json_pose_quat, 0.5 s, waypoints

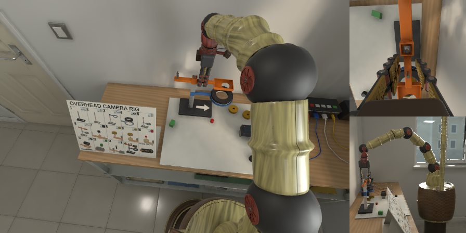R 646 307 1090, 0 0 -100, 96 27 0, 36. Camera 42 221 1729, 48 19 -86, 36 -93 0
{"arm": {"position": [0.646, 0.307, 1.090], "rotation": [0.001, 0.606, 0.795, -0.001], "gripper": 0.036}}

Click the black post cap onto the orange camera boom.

{"arm": {"position": [0.643, 0.301, 1.131], "rotation": [0.002, 0.603, 0.798, -0.001], "gripper": 0.048}}
